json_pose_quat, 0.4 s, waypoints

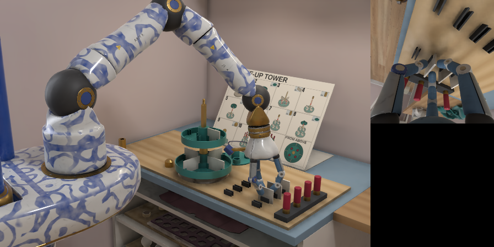R 542 -150 48, 2 -17 -98, 99 14 0, 22, tips 0 -19 146, 17 10 147, -16 9 146. Camera -367 -973 626, 58 76 -31, 79 -61 0
{"arm": {"position": [0.542, -0.150, 0.048], "rotation": [0.066, 0.654, 0.752, -0.058], "gripper": 0.022, "thumb": [0.000, -0.019, 0.146], "index": [0.017, 0.010, 0.147], "middle": [-0.016, 0.009, 0.146]}}

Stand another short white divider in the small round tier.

{"arm": {"position": [0.542, -0.150, 0.049], "rotation": [0.065, 0.657, 0.749, -0.058], "gripper": 0.007, "thumb": [0.000, -0.011, 0.146], "index": [0.009, 0.006, 0.147], "middle": [-0.010, 0.006, 0.146]}}
